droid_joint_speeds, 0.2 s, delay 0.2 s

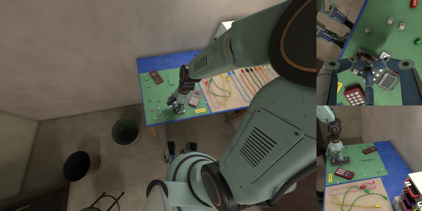R joints -15 13 128 6 36 -3, 295 113 34, -14 7 -99, 96 24 -12, 17, tips 0 -17 133, 15 8 133, -14 8 133. Torso joints 217. Base. Camera 35 213 619, 41 2 -91, 5 -100 0

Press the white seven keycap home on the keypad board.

[-0.16, -0.03, 0.08, -0.47, -0.26, 0.57, 0.88, 0.000, 0.000, 0.000, 0.000, 0.000, 0.000, 0.000, 0.000, 0.000, 0.000, 0.000, 0.000, 0.00]
